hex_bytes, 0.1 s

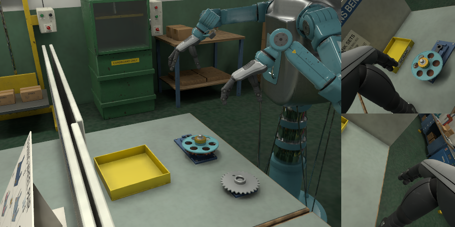R 51 362 1348, 0 100 0, -100 0 -3, 96, tips 15 -12 123, 21 106 124, 4 106 125. L 225 384 996, 0 100 0, 100 0 3, 96, tips 15 12 123, 21 -106 124, 4 -106 125. Base. Camera 624, -1 39 92, 100 3 0

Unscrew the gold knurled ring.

8008018007FF800801000800800800800800800800800800800800800800800801000800800800800800800800800800800800800
